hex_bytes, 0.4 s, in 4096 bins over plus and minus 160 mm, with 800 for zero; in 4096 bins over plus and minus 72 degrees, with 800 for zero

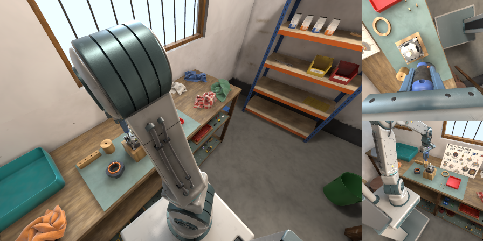R -248 488 427, 1 100 -1, 47 -1 -88, 31. Base. Camera 781, 0 73 68, 100 0 0

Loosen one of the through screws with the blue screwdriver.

8028017CB80380D44EFF9800800800
